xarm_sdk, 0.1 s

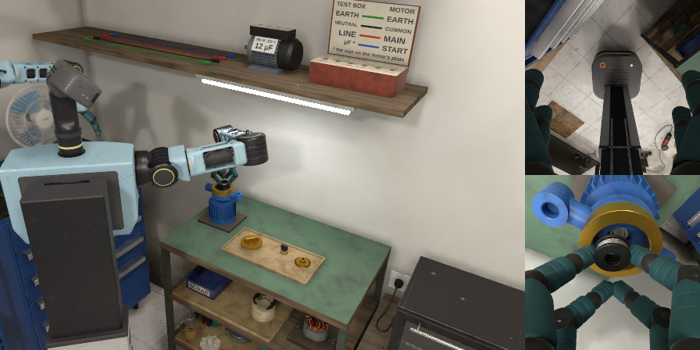R 445 -483 197, 25 -5 -97, 19 98 0, 21, tips 18 -18 130, 19 19 130, -19 6 130, -19 -6 130. L 473 42 416, 0 0 -100, 0 -100 0, 112, tips 19 66 131, 19 -66 131, -19 -66 131, -19 66 131. Base. Camera -1115 -222 1038, 86 -23 -46, -24 -97 4
right.set_servo_cartesian([444.8, -483.1, 197.0, -179.8, 15.0, 169.0])
right.set_gripper_position(160)
right.move_thumb(18.5, -18.5, 130.2)
right.move_index(18.6, 18.8, 130.2)
right.move_middle(-18.6, 5.8, 130.2)
right.move_ring(-18.6, -5.5, 130.3)
left.set_servo_cartesian([473.3, 41.6, 416.2, 180.0, -0.1, 0.0])
left.set_gripper_position(850)
left.move_thumb(18.6, 66.1, 131.0)
left.move_index(18.6, -66.1, 131.0)
left.move_middle(-18.6, -66.1, 131.0)
left.move_ring(-18.6, 66.1, 131.0)
base.move(0.0, 0.0, 0.0)

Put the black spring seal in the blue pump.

right.set_servo_cartesian([467.9, -477.3, 194.9, -179.9, 15.8, 168.2])
right.set_gripper_position(47)
right.move_thumb(18.5, -11.7, 128.3)
right.move_index(18.6, 8.3, 126.5)
right.move_middle(-18.6, -6.0, 124.3)
right.move_ring(-18.6, 6.3, 124.4)
left.set_servo_cartesian([472.9, 41.7, 416.1, 180.0, 0.0, 0.0])
base.move(-0.1, -0.1, 0.0)
